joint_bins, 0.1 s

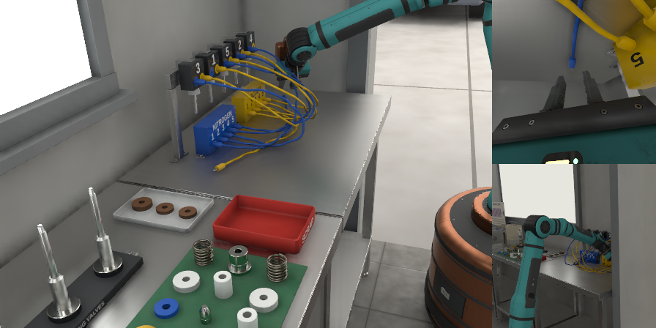R joints -19 13 100 -44 54 85, 833 128 859, 47 -44 -77, 68 73 0, 31. Camera 89 1572 1349, 49 -76 -44, -85 -52 -6

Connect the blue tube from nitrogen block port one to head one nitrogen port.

129 131 127 127 129 133 62
